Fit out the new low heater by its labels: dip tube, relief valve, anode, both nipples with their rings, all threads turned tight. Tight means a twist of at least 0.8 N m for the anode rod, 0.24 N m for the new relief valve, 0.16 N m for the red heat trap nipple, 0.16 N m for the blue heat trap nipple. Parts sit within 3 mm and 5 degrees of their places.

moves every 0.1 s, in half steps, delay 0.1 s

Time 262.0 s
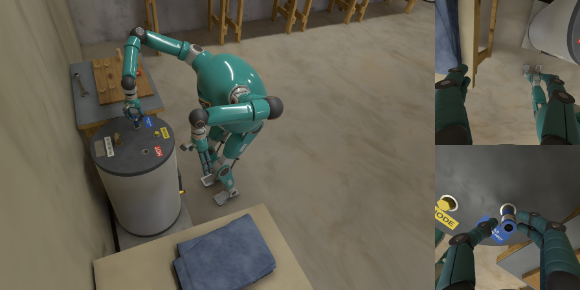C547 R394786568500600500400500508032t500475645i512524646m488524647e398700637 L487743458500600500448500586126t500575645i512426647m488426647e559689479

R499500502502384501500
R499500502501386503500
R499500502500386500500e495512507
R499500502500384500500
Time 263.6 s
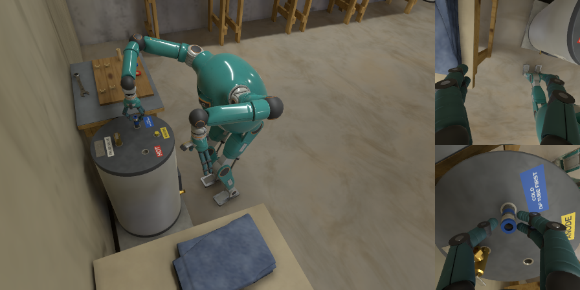C547 R393785567500600500596500529032t500475645i512524646m488524647e395711641 L487743458500600500448500586126t500575645i512426647m488426647e558689479

R501500498502386501500t500504500i500497500m500496500e498508499
R501500498502384501500t500512500i500489500m500488500
R503500499500390500500t500503500i500499500m500498500e499506504
R502500501500434500500t500512496i500490498m500490497
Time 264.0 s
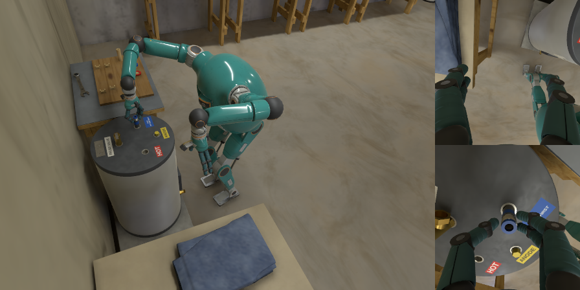C547 R394785567500600500530500595020t500481646i512519647m488518647e394713641 L487743458500600500448500586126t500575645i512426647m488426647e559689479

R500500500499478502500t500521489i500483493m500483492
R500502500500496500500t500529484i500477490m500476489
Rm500478490
R500498500i500479491m500478491
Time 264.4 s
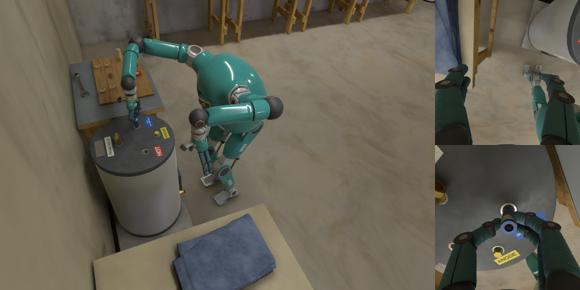C547 R394786567500600500520500598016t500484644i512516645m488516645e394713641 L487743458500600500448500586126t500575645i512426647m488426647e558689479

Rt500527486
hold
hold
R500496500
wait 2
R499498502499548502500
R499498502498598499500e504486501
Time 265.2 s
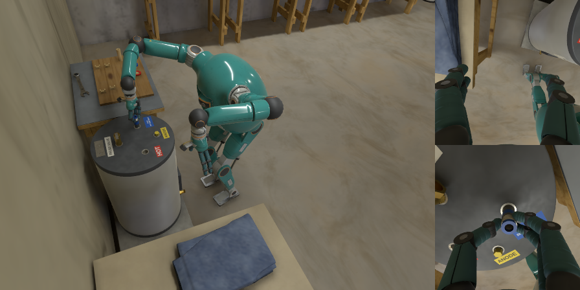C547 R394786567500600500525500597015t500484644i512516645m488517646e394713641 L487743458500600500448500586126t500575645i512426647m488426647e559689479

R499498502498614499500t500525488i500481492m500479491
R499498502500614500500t500520491i500485494m500483493
R499496502500616500500t500518492i500486495m500484494e503490499
R499498502498618499500t500519492
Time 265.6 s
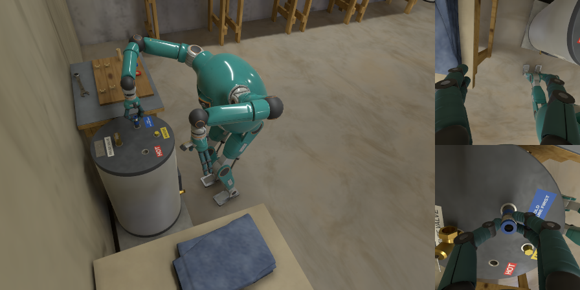C547 R393786568500600500594500535016t500483644i512516645m488517646e395710640 L487743458500600500448500586126t500575645i512426647m488426647e558689479

R499498502498618499500e503488497
R499498502500616500500
R500498500500616500500
R502498501500616500500e504486495
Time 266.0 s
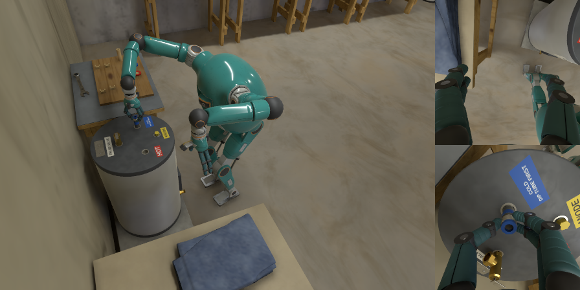C547 R393786568500600500586500449016t500483644i512516646m488517646e395709640 L487743458500600500448500586126t500575645i512426647m488426647e558689479

R502498501498616499500t500520490i500484493m500483493
R500498500498616499500t500519491i500485494e504484500
R500498500500616500500t500520490
R501498498500618500500
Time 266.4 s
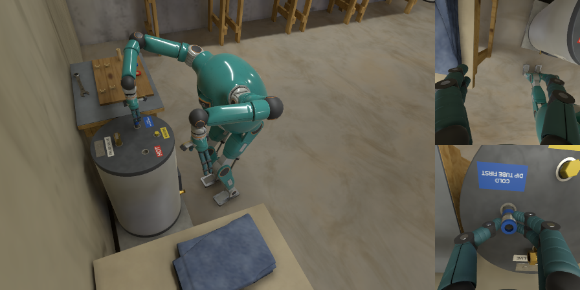C547 R394786568500600500527500404016t500483644i512516646m488517646e396705640 L487743458500600500448500586126t500575645i512426647m488426647e559689479

R501498498498618499500t500523489i500482493m500480492e506484496
R501498498498614499500t500526486i500480491m500478490
R501498498500616500500t500527485i500479490m500477490
R501498498500616500500e506484491
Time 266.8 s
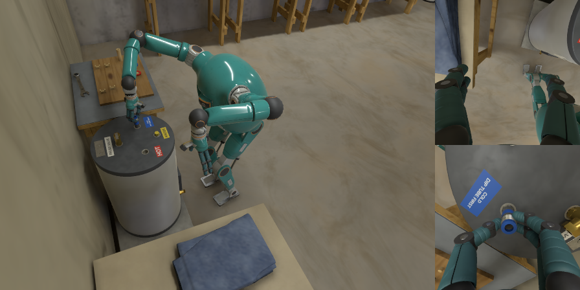C547 R394786568500600500434500425015t500484644i512516645m488516646e397703639 L487743458500600500448500586126t500575645i512426647m488426647e559689479

R499498497500616500500t500524488i500481492m500480492
R499498497498616499500t500527486i500479491m500477490e507482492
R498498499498616499500
R498498499500616500500
